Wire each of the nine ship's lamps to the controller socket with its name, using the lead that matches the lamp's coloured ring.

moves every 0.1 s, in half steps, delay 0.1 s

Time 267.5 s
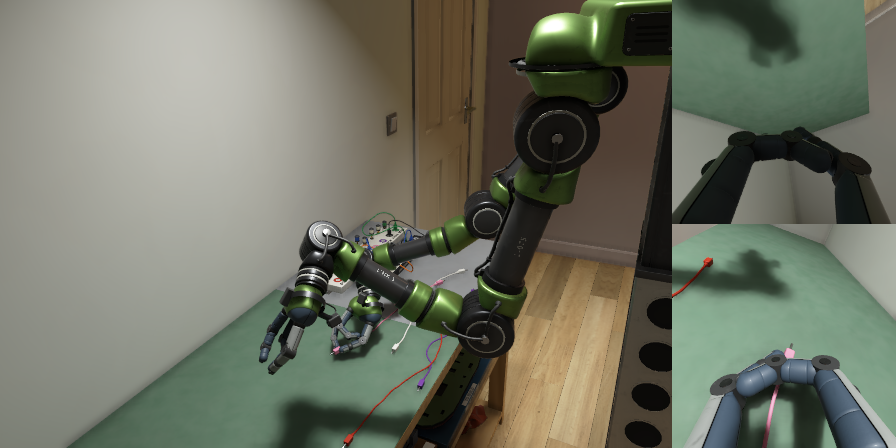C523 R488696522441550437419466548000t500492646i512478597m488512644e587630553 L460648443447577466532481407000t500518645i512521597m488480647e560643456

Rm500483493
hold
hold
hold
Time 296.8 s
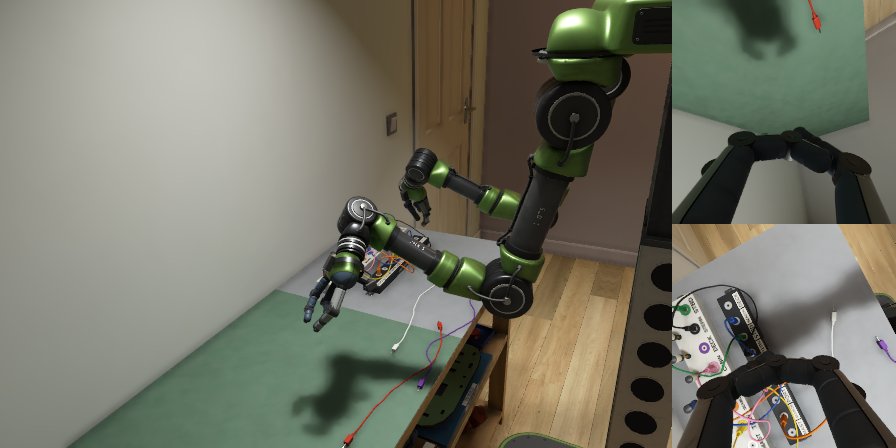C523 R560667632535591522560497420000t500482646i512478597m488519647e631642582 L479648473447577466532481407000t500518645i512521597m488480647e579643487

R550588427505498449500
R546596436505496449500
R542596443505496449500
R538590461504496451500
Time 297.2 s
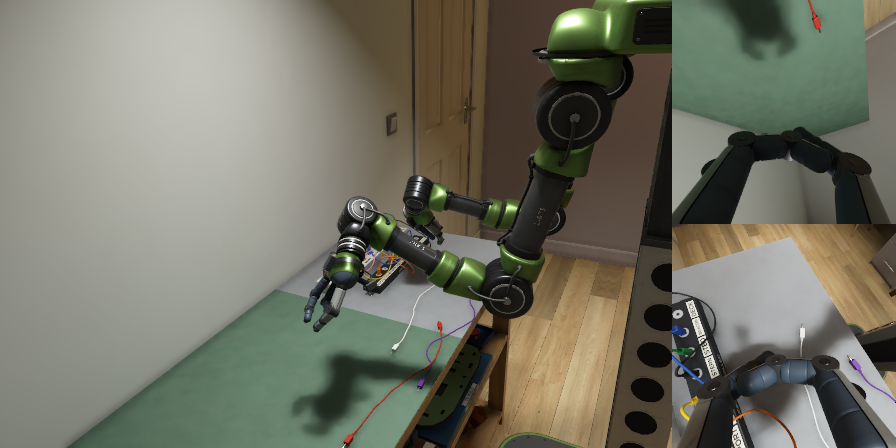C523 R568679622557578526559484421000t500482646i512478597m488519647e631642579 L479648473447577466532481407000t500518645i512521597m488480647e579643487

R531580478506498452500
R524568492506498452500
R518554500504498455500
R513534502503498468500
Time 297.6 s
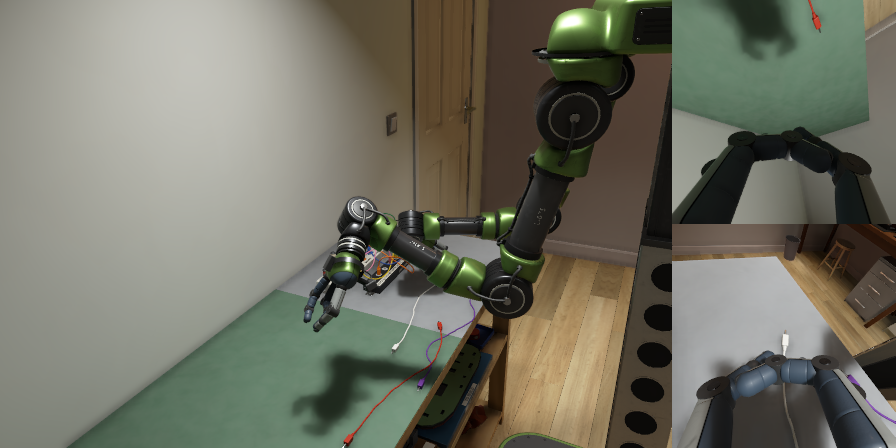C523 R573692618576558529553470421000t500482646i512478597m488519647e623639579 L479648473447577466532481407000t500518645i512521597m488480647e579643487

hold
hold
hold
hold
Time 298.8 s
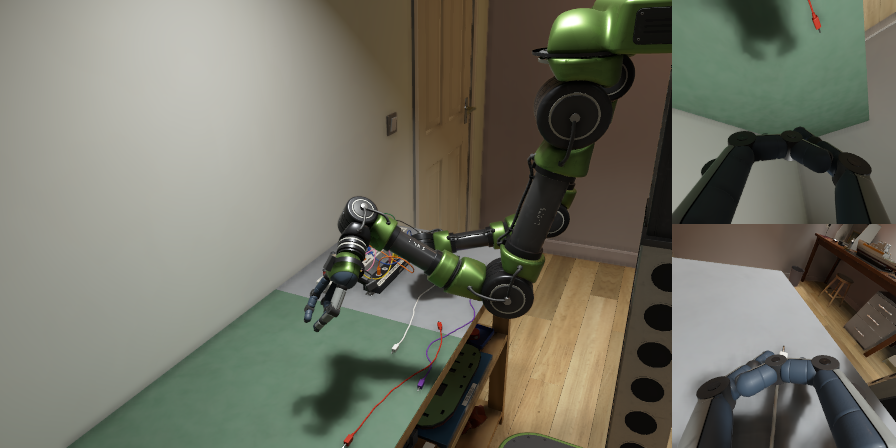C523 R584701622577550541560465428000t500482646i512478597m488519647e635643577 L479648473447577466532481407000t500518645i512521597m488480647e579643487

R504522500
hold
R503510499
Rt500497501
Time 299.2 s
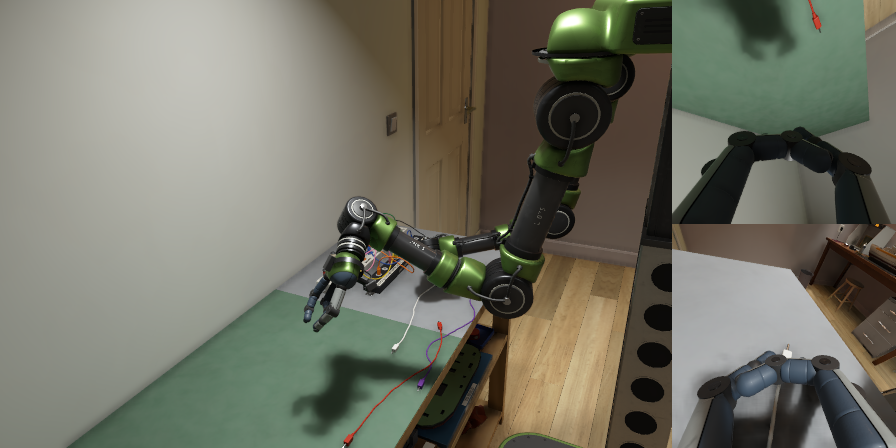C523 R584703622575549545564466431000t500484645i512478597m488519647e636643577 L479648473447577466532481407000t500518645i512521597m488480647e579643487

Rt500496502
Rt500494502
Rt500492503
Rt500496501m500484496
R505508498t500514497m500482494
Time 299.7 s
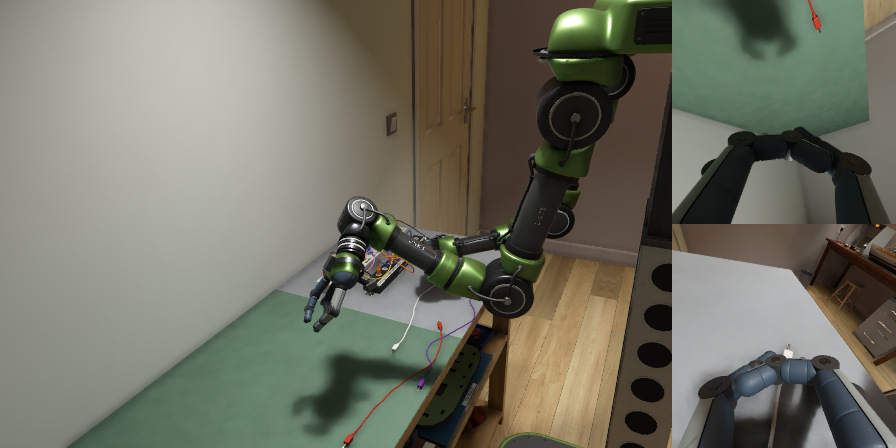C523 R584704622575549545564466431000t500485645i512478597m488512645e635643577 L479648473447577466532481407000t500518645i512521597m488480647e579643487

Rt500517496m500483493
Rm500483492
Rm500482491
Rt500512496
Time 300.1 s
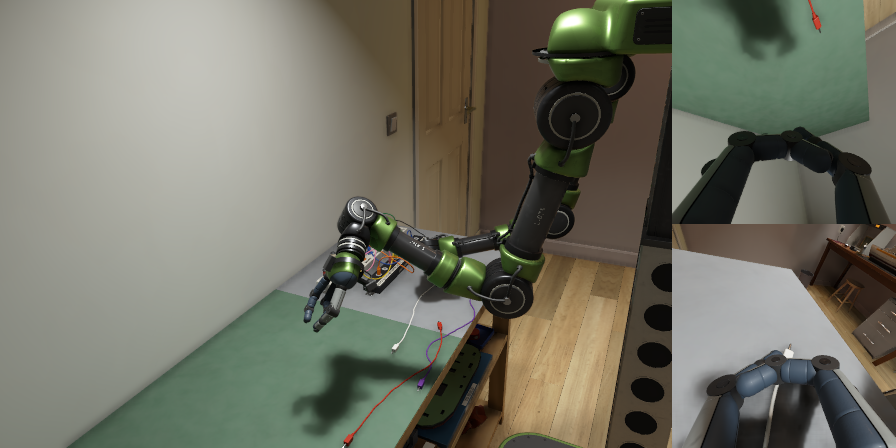C523 R584704622575549545564465431000t500491645i512478597m488511644e635643577 L479648473447577466532481407000t500518645i512521597m488480647e579643487

Rt500513496m500482491
hold
Rt500514495
Rt500514495
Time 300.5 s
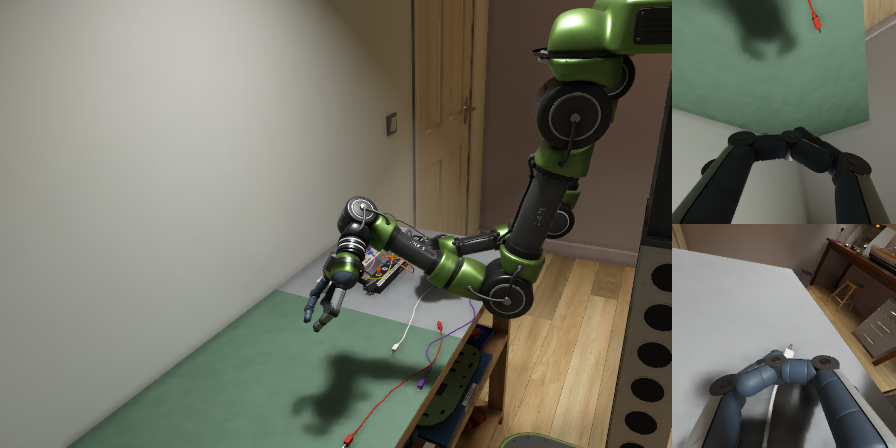C523 R584704623575549545564465431000t500491646i512478597m488511644e635643577 L479648473447577466532481407000t500518645i512521597m488480647e579643487

Rt500514495
Rt500514495m500482491
hold
Rt500514495
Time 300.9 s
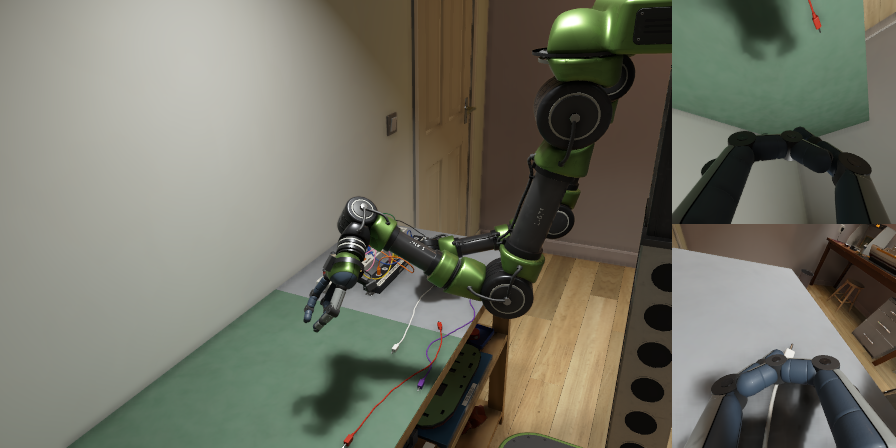C523 R584704622575549545564465431000t500492647i512478598m488512644e635643577 L479648473447577466532481407000t500518645i512521597m488480647e579643487

R506502496
R506486496
R504462497501502503500
R492434498505508512500t500514495
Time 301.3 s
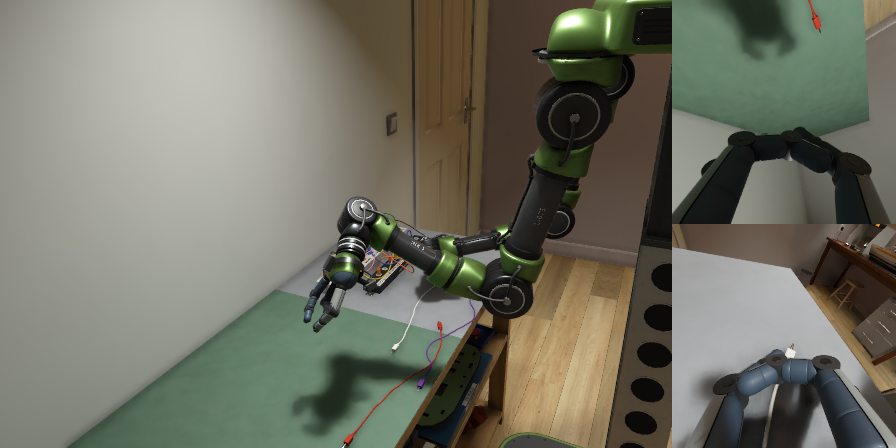C523 R584701622575550544564466431000t500493647i512479598m488512645e637643577 L479648473447577466532481407000t500518645i512521597m488480647e579643487

R479414496509516522500m500482492
R465406494511524532500t500515495
R454404493513528538500
R448404492514530538500
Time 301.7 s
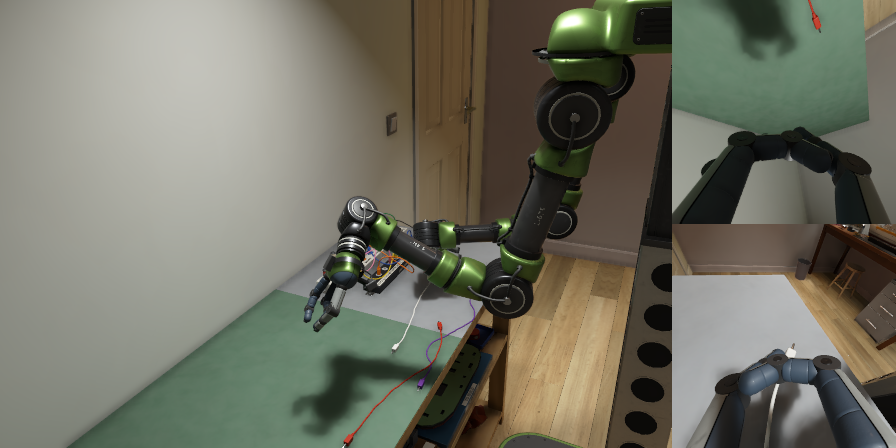C523 R579688621571559539560479423000t500493648i512479599m488513645e636643577 L479648473447577466532481407000t500518645i512521597m488480647e579643487

R446406491514530538500
R447406489514530538500
R445406488513530540500
R445406488513530540500
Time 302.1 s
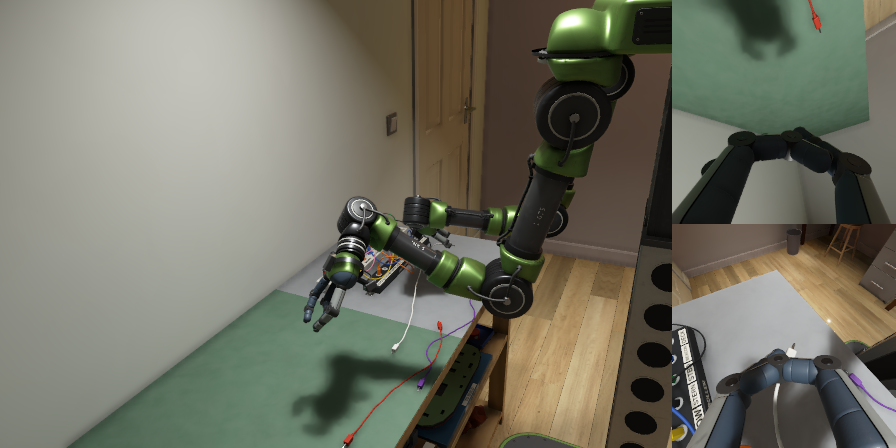C523 R570673619562571533549498413000t500494648i512480599m488513646e630642577 L479648473447577466532481407000t500518645i512521597m488480647e579643487

R445408488513530540500
R436420488514530538500
R425438485514530538500
R412462483514530538500
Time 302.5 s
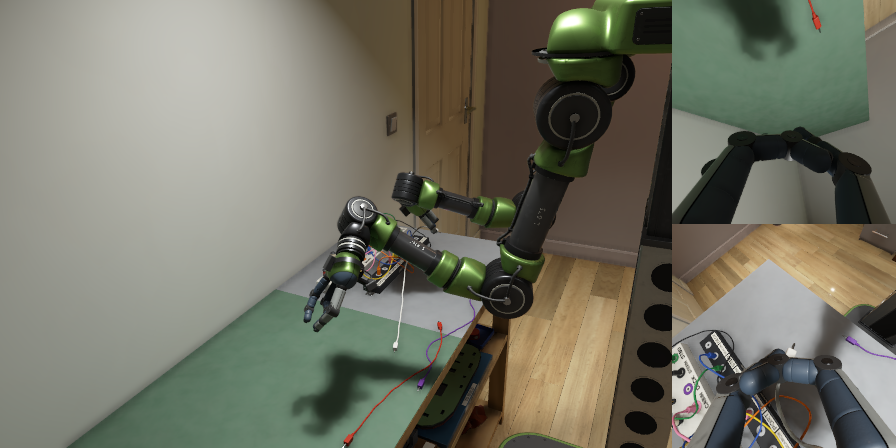C523 R559660617550581530532514406000t500494648i512480599m488513646e620638578 L479648473447577466532481407000t500518645i512521597m488480647e579643487

R405480479513528540500
R401492479513528540500
R401496479513528540500
R401496479513530540500
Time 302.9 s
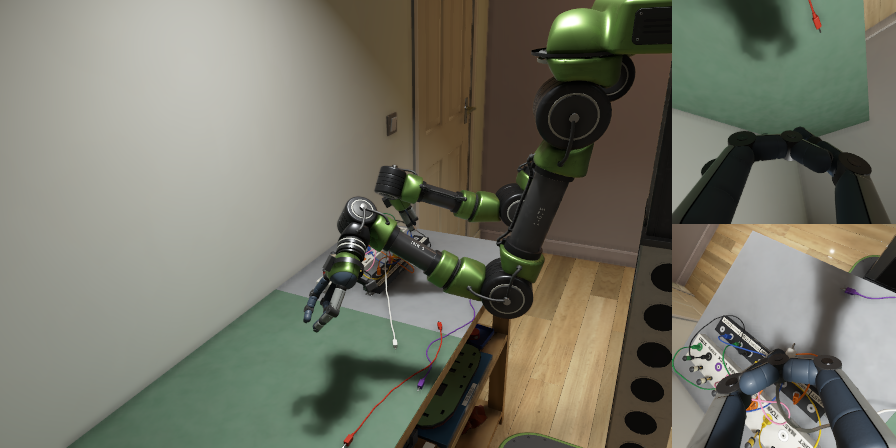C523 R542658614536589529511527404000t500494648i512480599m488513646e609632577 L479648473447577466532481407000t500518645i512521597m488480647e579643487

R399496479513530540500
R399498479513530540500
R401500479513528540500
R403506479513528540500
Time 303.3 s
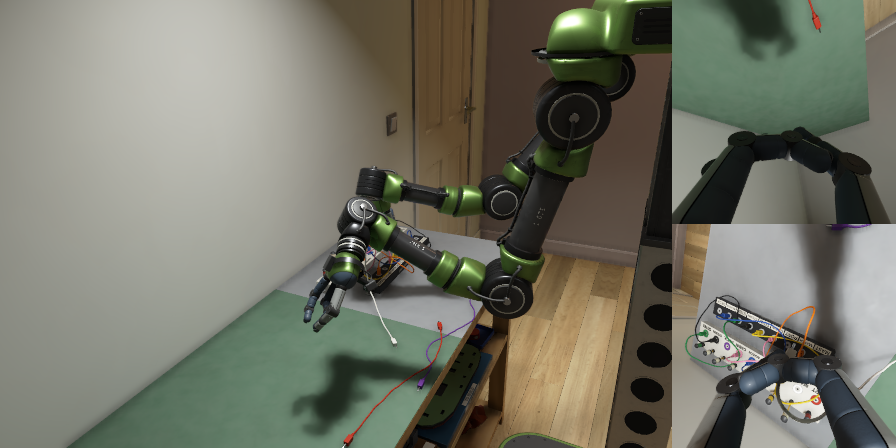C523 R525658610521593532488535407000t500494648i512480599m488513646e597624575 L479648473447577466532481407000t500518645i512521597m488480647e579643486

R411516480513528540500
R434540485513528540500
R460566491513526540500
R482588496512526539500
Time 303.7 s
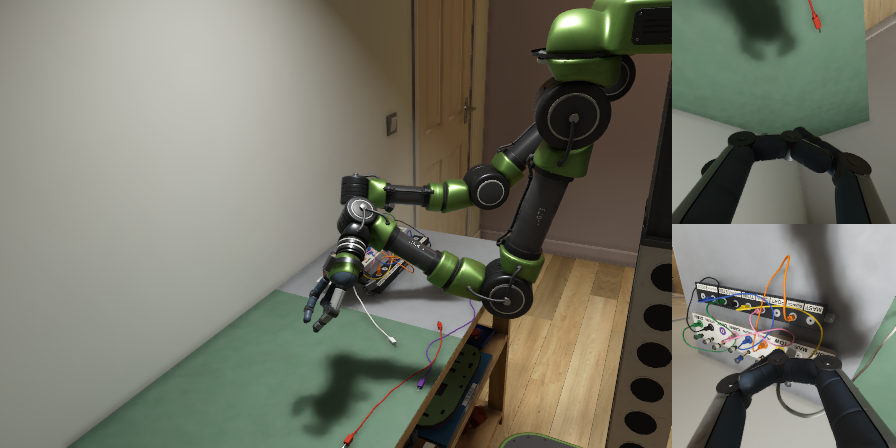C523 R512663608506593537466537413000t500494648i512480599m488513646e589617573 L479648473447577466532481407000t500518645i512521597m488480647e579643487

R496596498512526539500
R503598499513526538500
R507594499511526537500
R513590497511524532500
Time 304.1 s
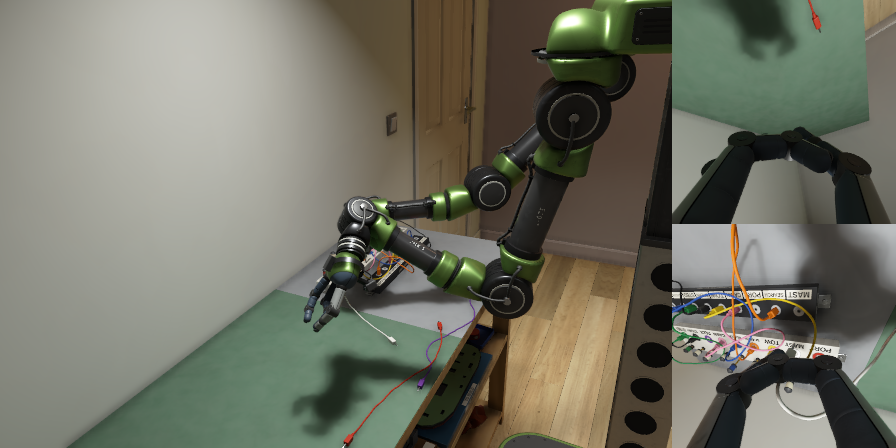C523 R511679608493590544446534423000t500494648i512480599m488513646e591618572 L479648473447577466532481407000t500518645i512521597m488480647e579643486

R521580495507518526500
R531558491505512516500
R539534488
R534514490
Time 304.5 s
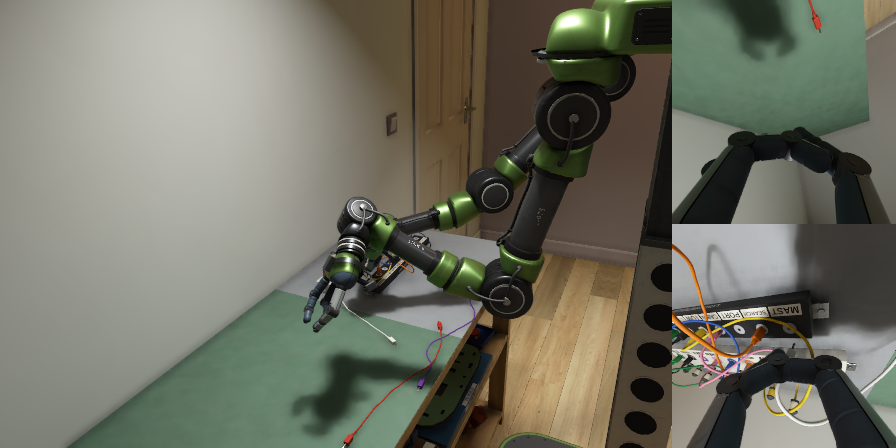C523 R515691606487587548436530429000t500494648i512480599m488513646e593621571 L479648473447577466532481407000t500518645i512521597m488480647e579643486

hold
hold
hold
R504498502
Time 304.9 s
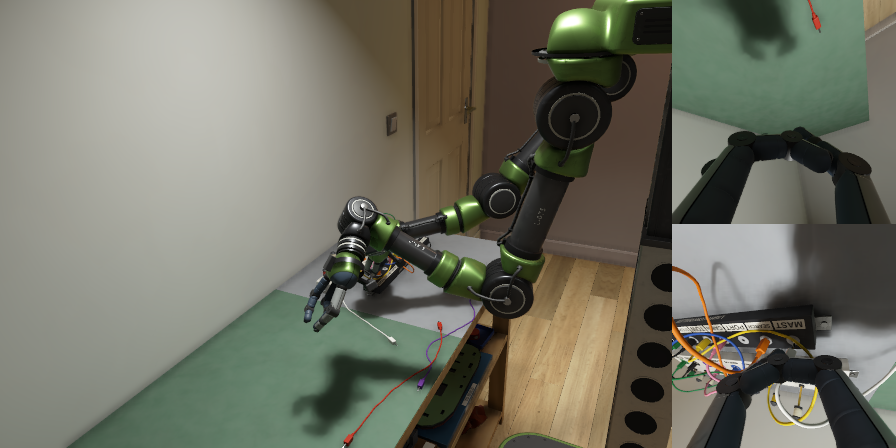C523 R517691606486587548436530429000t500494648i512480599m488513646e596623571 L479648473447577466532481407000t500518645i512521597m488480647e579643487

hold
hold
hold
hold
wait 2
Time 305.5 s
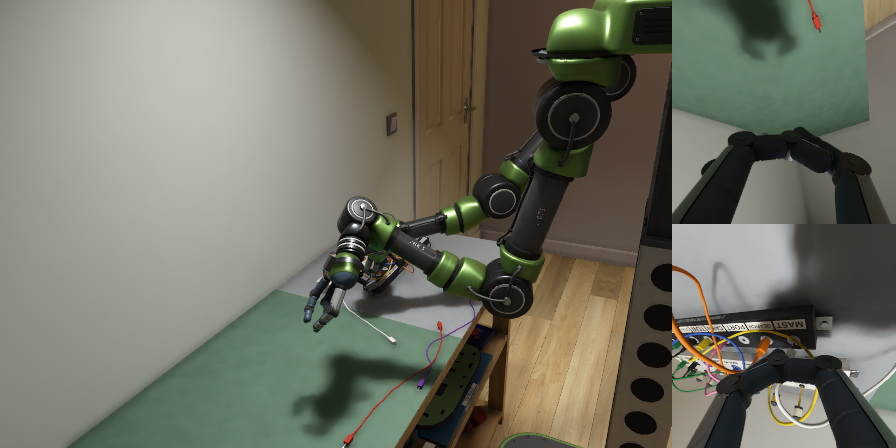C523 R517691606486587548436530429000t500494648i512480599m488513646e596624571 L479648473447577466532481407000t500518645i512521597m488480647e579643486

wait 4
R504502500
R506504501
R504508504
R502508505
R499508506
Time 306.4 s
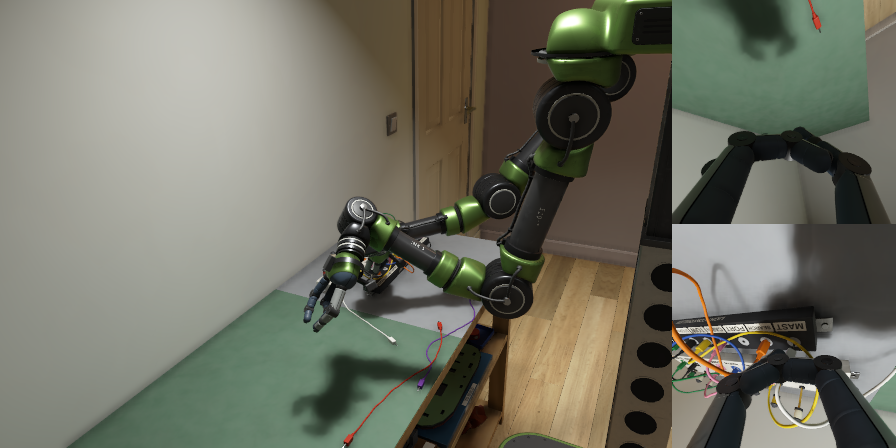C523 R517692606487587548436530429000t500494648i512480599m488513646e596623571 L479648473447577466532481407000t500518645i512521597m488480647e579643486

R499506506
R500506504
R501506503
R502510501
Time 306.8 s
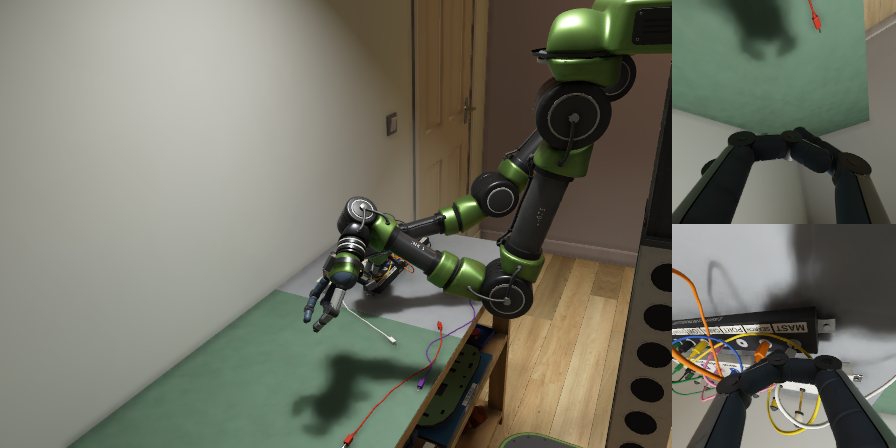C523 R517693607487587548436530429000t500494648i512480599m488513646e595622572 L479648473447577466532481407000t500518645i512521597m488480647e579643486

R504514500
R504512500
hold
hold
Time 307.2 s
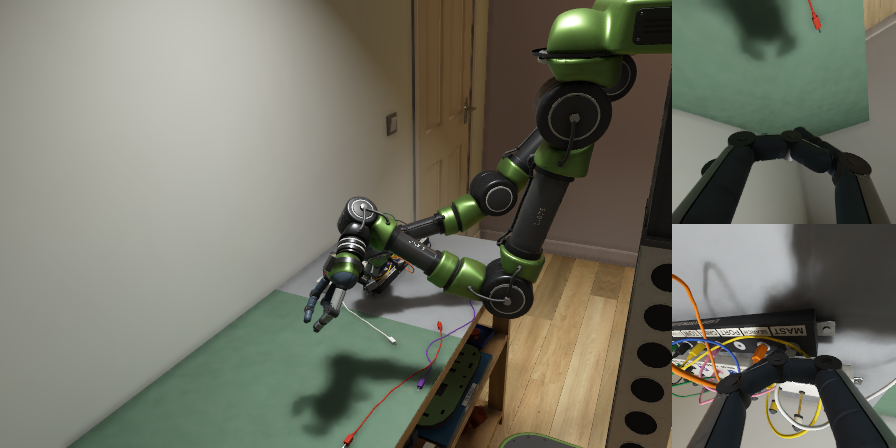C523 R517695607486587548436530429000t500493648i512480599m488513645e594622571 L479648473447577466532481407000t500518645i512521597m488480647e579643487

hold
hold
hold
hold
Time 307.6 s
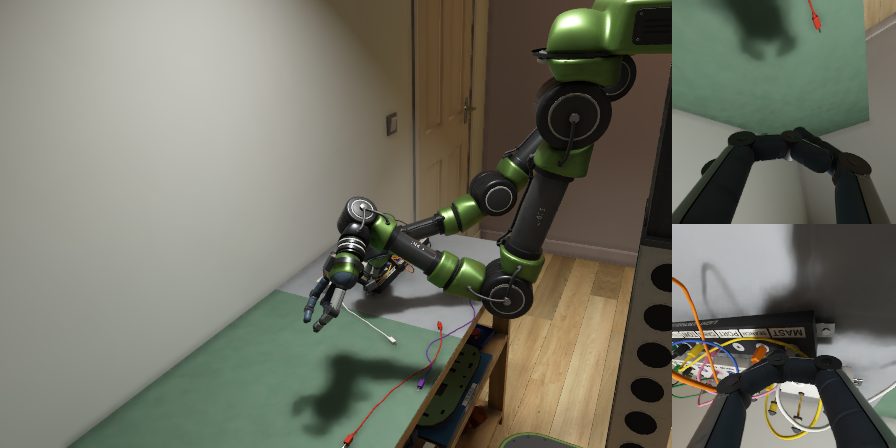C523 R516695606486587548436530429000t500494648i512480599m488513645e594622571 L479648473447577466532481407000t500518645i512521597m488480647e579643487

hold
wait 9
R504504502
R504510502
R505516503
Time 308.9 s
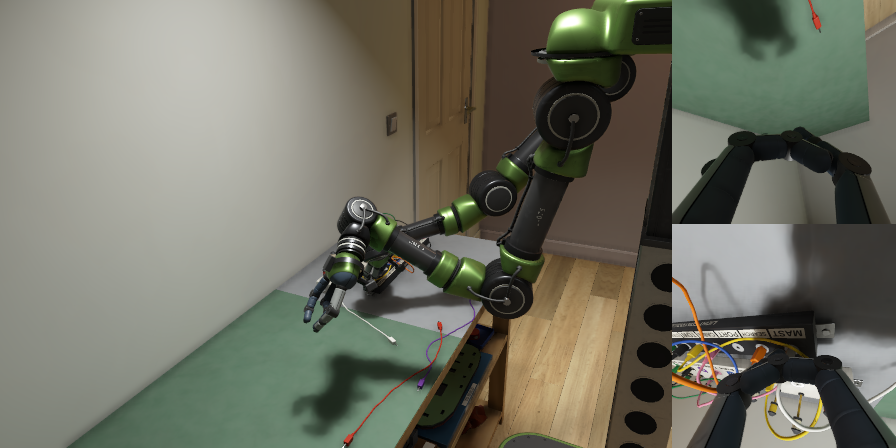C523 R516696606486586548436530429000t500494648i512480599m488513645e593621571 L479648473447577466532481407000t500518645i512521597m488480647e579643487

R505518503
R505522503
R505524503
R507524504
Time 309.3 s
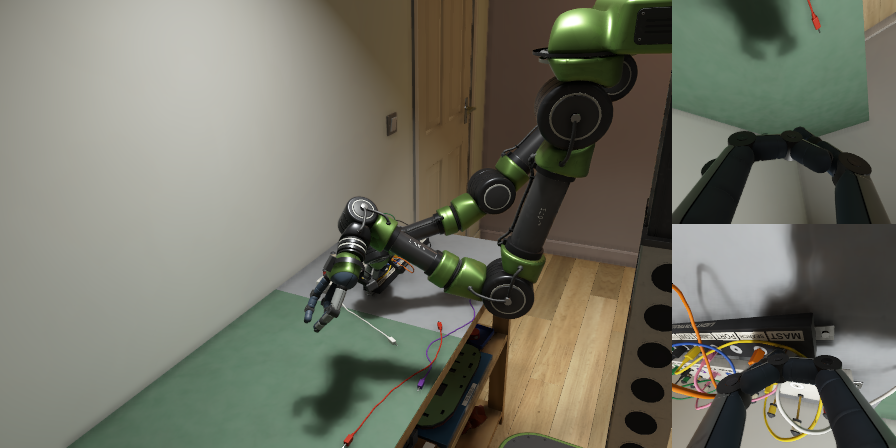C523 R516697606486586549436530429000t500493648i512480599m488512644e592619571 L479648473447577466532481407000t500518645i512521597m488480647e579643487

hold
R509518504
Rm500483493
hold
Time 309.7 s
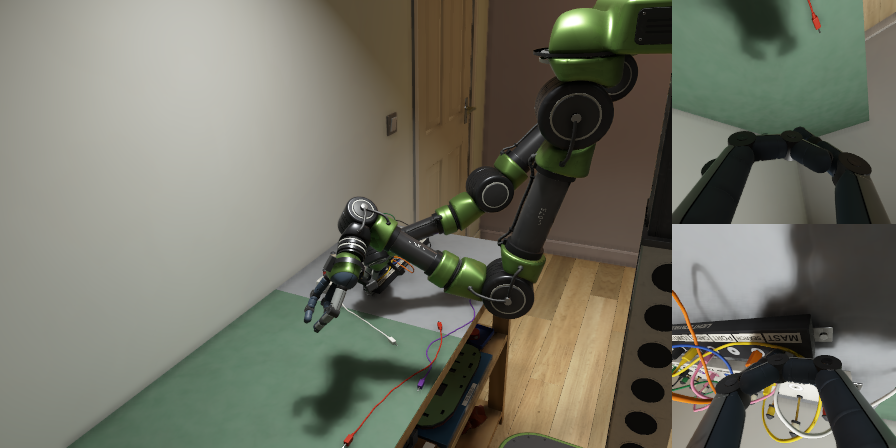C523 R516698606486586549436530429000t500492649i512480599m488511644e591619571 L479648473447577466532481407000t500518645i512521597m488480647e579643487

Rm500483492
R509512504
R509504504
R509498504
R509492504
R509492504
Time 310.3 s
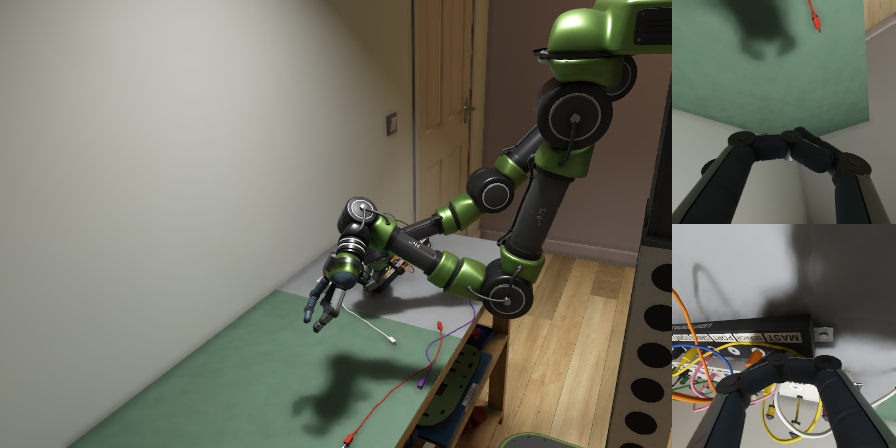C523 R516697606486586548436529429000t500493649i512480599m488512644e592620571 L478648473447577466532481407000t500518645i512521597m488480647e579643487

R507492504
hold
hold
Rt500515495
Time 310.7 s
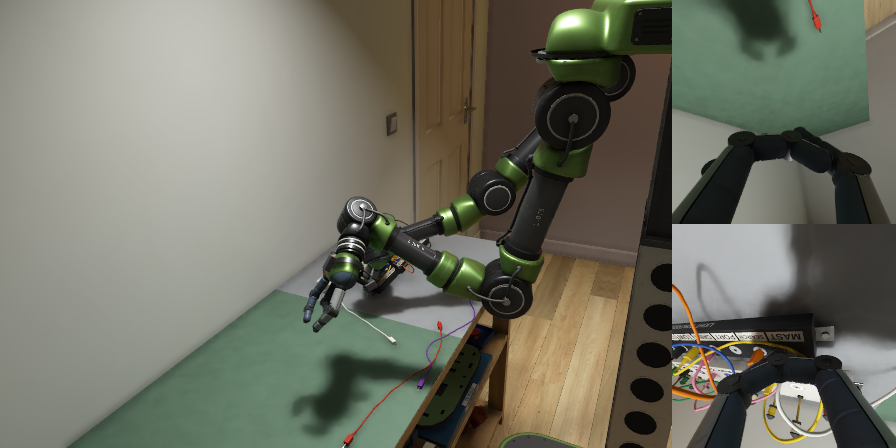C523 R516697606486587548436529429000t500494649i512480599m488513644e593621571 L479648473447577466532481407000t500518645i512521597m488480647e579643486

hold
Rt500500499m500502499
Rt500491498m500509498
Rt500491498
Rt500489498m500508497
Rt500494500m500504501
